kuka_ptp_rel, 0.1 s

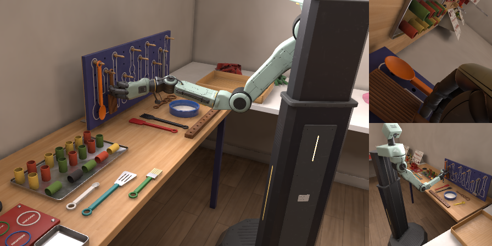R joints -69 28 73 -110 33 20, 284 789 194, 46 89 0, -88 46 -4, 11, tips 19 41 148, 31 71 150, 8 70 150, -13 52 68. Torso joints 638. Base. Camera -1281 648 744, 90 -11 -42, -10 -99 5

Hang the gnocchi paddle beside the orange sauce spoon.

PTP_REL {A1 0.00, A2 0.17, A3 -0.15, A4 -0.02, A5 0.01, A6 0.02}
GRIP(0.0)
